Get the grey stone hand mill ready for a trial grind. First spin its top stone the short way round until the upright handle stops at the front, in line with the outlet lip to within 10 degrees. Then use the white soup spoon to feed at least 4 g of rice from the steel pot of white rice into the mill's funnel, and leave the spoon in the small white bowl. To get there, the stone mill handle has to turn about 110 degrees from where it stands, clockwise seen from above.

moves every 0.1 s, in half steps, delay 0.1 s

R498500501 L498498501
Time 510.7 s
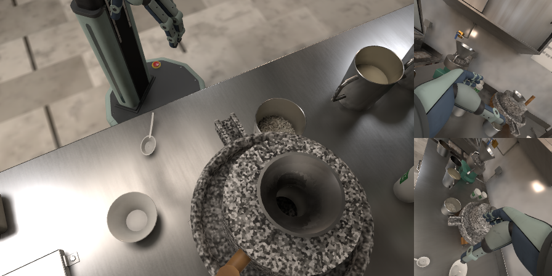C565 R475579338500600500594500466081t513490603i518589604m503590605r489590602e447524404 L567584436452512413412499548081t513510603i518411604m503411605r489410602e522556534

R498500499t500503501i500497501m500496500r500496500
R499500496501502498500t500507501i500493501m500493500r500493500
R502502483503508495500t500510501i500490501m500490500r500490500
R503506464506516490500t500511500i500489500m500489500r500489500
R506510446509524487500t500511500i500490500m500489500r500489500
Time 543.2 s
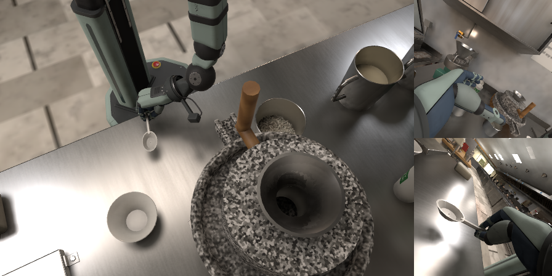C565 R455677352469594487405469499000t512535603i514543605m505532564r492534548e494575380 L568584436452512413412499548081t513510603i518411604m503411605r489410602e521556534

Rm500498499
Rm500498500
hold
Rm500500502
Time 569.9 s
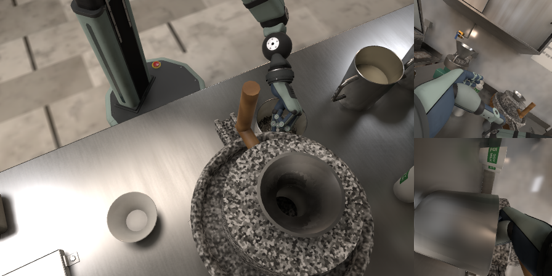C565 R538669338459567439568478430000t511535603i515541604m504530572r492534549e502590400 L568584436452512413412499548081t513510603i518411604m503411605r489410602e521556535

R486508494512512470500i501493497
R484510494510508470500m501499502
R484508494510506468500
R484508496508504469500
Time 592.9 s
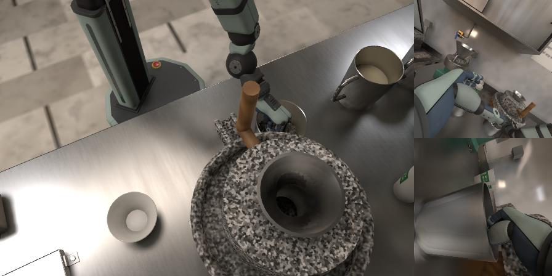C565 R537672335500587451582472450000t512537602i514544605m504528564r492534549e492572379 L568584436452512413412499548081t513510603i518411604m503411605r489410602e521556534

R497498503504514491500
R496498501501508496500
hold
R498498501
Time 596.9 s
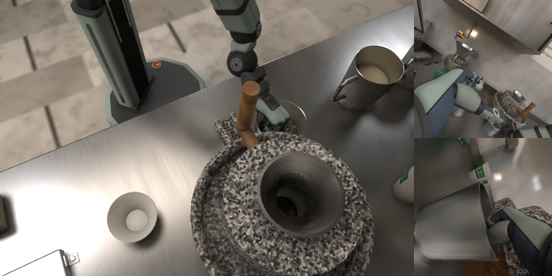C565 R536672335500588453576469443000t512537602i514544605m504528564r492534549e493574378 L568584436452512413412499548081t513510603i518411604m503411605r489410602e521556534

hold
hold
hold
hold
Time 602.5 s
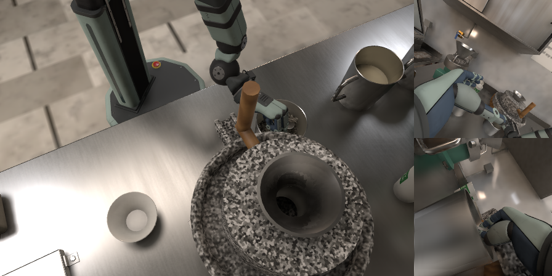C565 R539666335531577445573443462000t512537602i515544605m504528564r492534549e491577373 L568584436452512413412499548081t513510603i518411604m503411605r489410602e521556534

hold
hold
hold
hold
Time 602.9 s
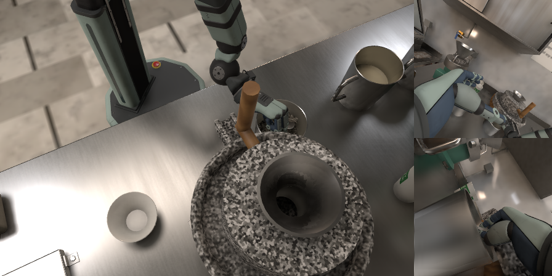C565 R539666335531577445573443462000t512537602i515544605m504528564r492534549e491577373 L568584436452512413412499548081t513510603i518411604m503411605r489410602e521556534

hold
hold
hold
hold
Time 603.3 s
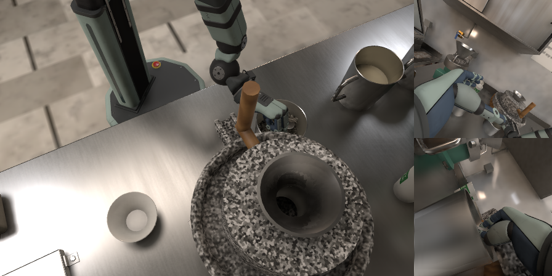C565 R539666335531577445573444462000t512537602i515544605m504528564r492534549e491577373 L568584436452512413412499548081t513510603i518411604m503411605r489410602e521556534

hold
hold
hold
hold
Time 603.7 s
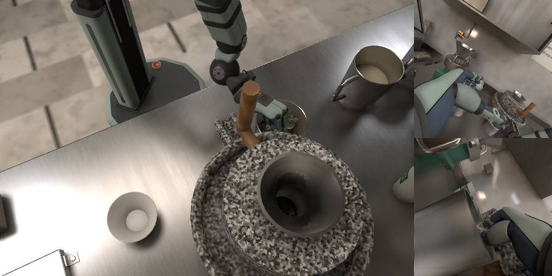C565 R539666335531577445573444462000t512537602i515544605m504528564r492534549e491577373 L568584436452512413412499548081t513510603i518411604m503411605r489410602e521556534

hold
hold
hold
hold
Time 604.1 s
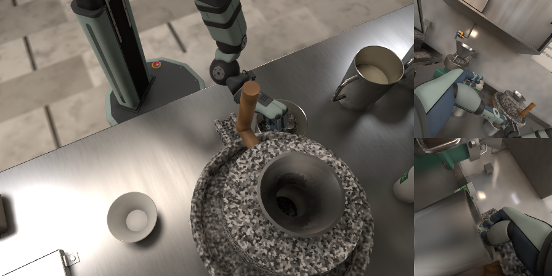C565 R539666335531577445573444462000t512537602i515544605m504528564r492534549e491577373 L568584436452512413412499548081t513510603i518411604m503411605r489410602e521556534

hold
hold
hold
hold
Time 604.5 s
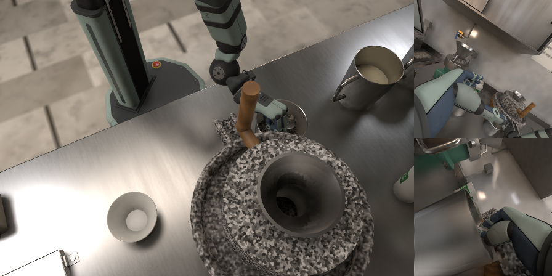C565 R539666335531577445573444462000t512537602i515544605m504528564r492534549e491577373 L568584436452512413412499548081t513510603i518411604m503411605r489410602e521556534

hold
hold
hold
hold
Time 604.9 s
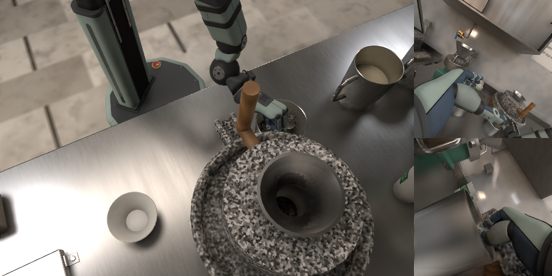C565 R539666335531577445573444462000t512537602i515544605m504528564r492534549e491577373 L568584436452512413412499548081t513510603i518411604m503411605r489410602e521556534

hold
hold
hold
hold
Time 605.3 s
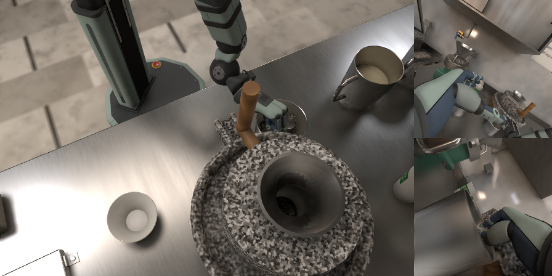C565 R539666335531577445573444462000t512537602i515544605m504528564r492534549e491577373 L568584436452512413412499548081t513510603i518411604m503411605r489410602e521556534

hold
hold
hold
hold
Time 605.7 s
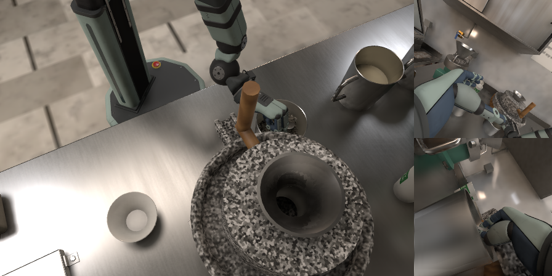C565 R539666335531577445573444462000t512537602i515544605m504528564r492534549e491577373 L568584436452512413412499548081t513510603i518411604m503411605r489410602e521556534

hold
hold
hold
hold
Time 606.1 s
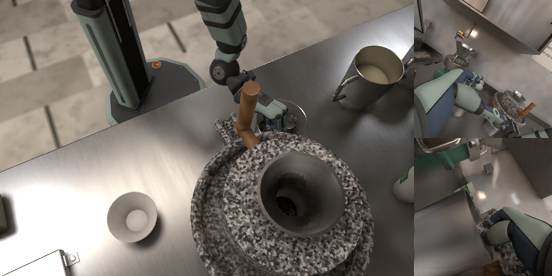C565 R539666335531577445573444462000t512537602i515544605m504528564r492534549e491577373 L568584436452512413412499548081t513510603i518411604m503411605r489410602e521556534

hold
hold
hold
hold
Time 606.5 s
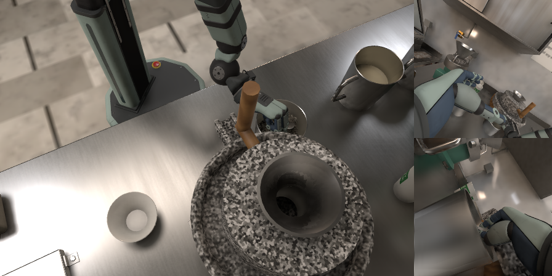C565 R539666335531577445573444462000t512537602i515544605m504528564r492534549e491577373 L568584436452512413412499548081t513510603i518411604m503411605r489410602e521556534

hold
hold
hold
hold
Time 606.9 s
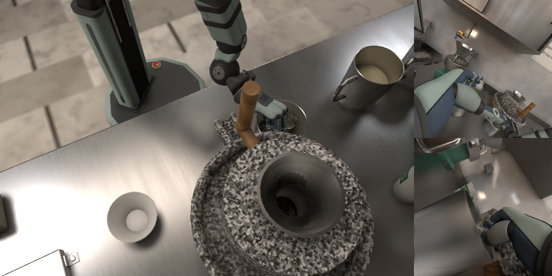C565 R539666335531577445573444462000t512537602i515544605m504528564r492534549e491577373 L568584436452512413412499548081t513510603i518411604m503411605r489410602e521556534

R496498501501502498500
R494498502503506497500
R493498504507512494500
R490496503508518492500
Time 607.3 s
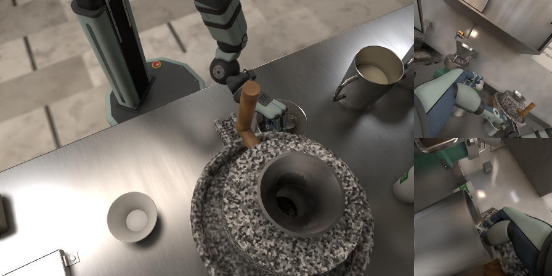C565 R539666335531578445571443459000t512537602i515544605m504528564r492534549e490577372 L568584436452512413412499548081t513510603i518411604m503411605r489410602e521556534

R490496503509522489500
R490496503511522487500
R490496501510522485500
R490494501510520483500e507524502
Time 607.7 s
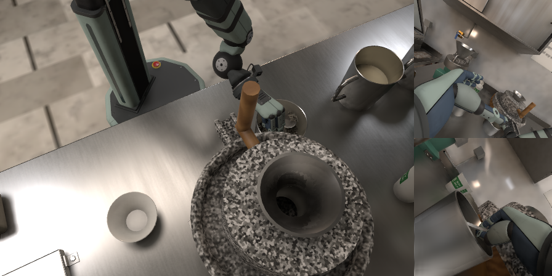C565 R537666335529580447560442445000t512537602i515544605m504528564r492534549e488581367 L568584436452512413412499548081t513510603i518411604m503411605r489410602e521556534

R490494501507518481500e515516519
R492494502507516479500e520514526
R494494502506514478500e517514522
R494494500506512476500e517516524
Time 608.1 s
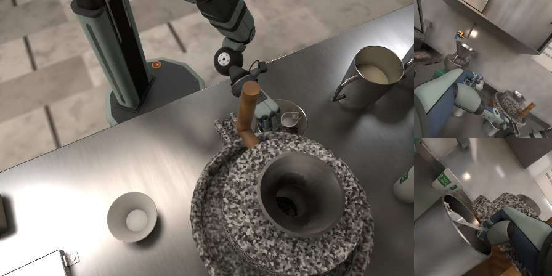C565 R536664335533579448541438433000t512537602i515544605m504528564r492534549e491585370 L568584436452512413412499548081t513510603i518411604m503411605r489410602e521556534

R494494500503510474500e522518535
R496496499503508474500m500499500e525514545
R498496501503504474500m500499497e526518551
R499494502503500474500e521516546
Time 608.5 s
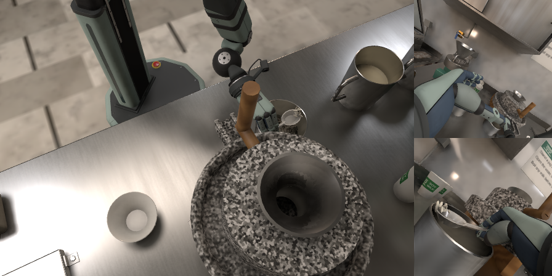C565 R535664335544573448524434428000t511538602i515544605m504528564r492534549e495588377 L568584436452512413412499548081t513510603i518411604m503411605r489410602e521556534

R501488504504498476500e514510536
R505482503505496480500e510500528
R509472502506494484500e507482525
R509468504505494488500e505476526
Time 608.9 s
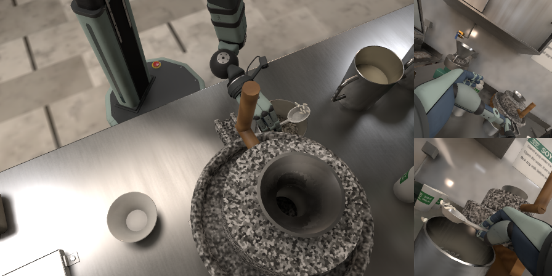C565 R537660336557566452515434427000t512538602i515544605m504527563r492534549e499590385 L568584436452512413412499548081t513510603i518411604m503411605r489410602e521556535

R507476504504496493500e504480522
R503486503e504484515
R500494500e502494508
hold
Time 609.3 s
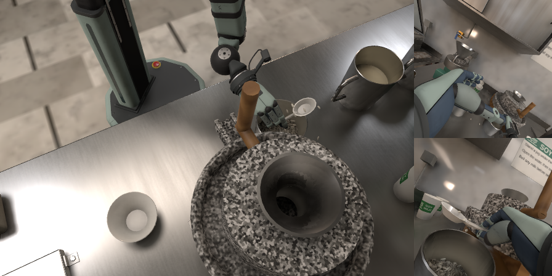C565 R539656336561565455514435425000t512538602i515544605m504527563r492534549e500585390 L568584436452512413412499548081t513510603i518411604m503411605r489410602e521555534

hold
hold
R496498501
hold
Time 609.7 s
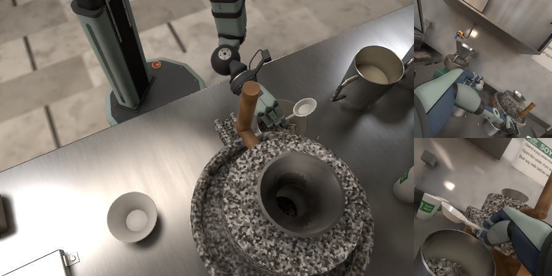C565 R539656336561565455514435425000t512538602i515544605m504527563r492534549e500585390 L568584436452512413412499548081t513510603i518411604m503411605r489410602e521555534

hold
hold
R496498507501498502500
R495494518502498506500e503488526
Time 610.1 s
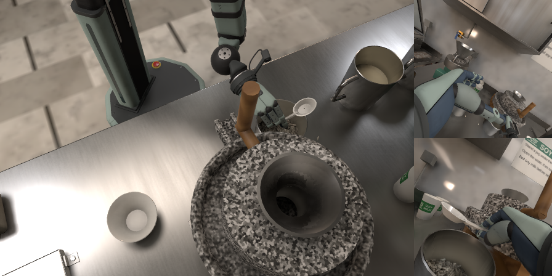C565 R539656336561565455514435425000t512538602i515544605m504527563r492534549e500585390 L568584436452512413412499548081t513510603i518411604m503411605r489410602e521555534

R493488543504500515500e503464549
R490484569505502526500
R488490584507502531500m500499498
R487504589507502533500e491456534
